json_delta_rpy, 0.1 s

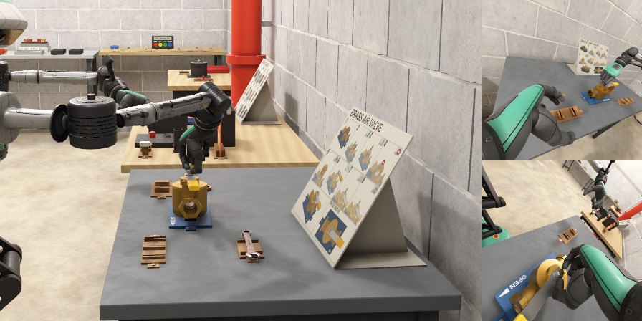R 561 -90 107, 1 0 -100, -19 98 0, 10, tips 18 29 106, 18 64 108, 6 43 74, -10 40 66, -22 40 59. L 479 309 172, -20 -78 -59, -97 25 1, 67, tips 15 -6 124, 23 -87 125, 6 -88 125, -10 -41 66, -21 -39 59. Base. Camera 198 -1937 534, 25 95 -20, 97 -25 0

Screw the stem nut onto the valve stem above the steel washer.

{"right": {"position": {"x": -0.4, "y": 0.9, "z": 1.1}, "rotation": {"roll": 0.4, "pitch": 0.0, "yaw": 4.3}, "grip": 0.11}}
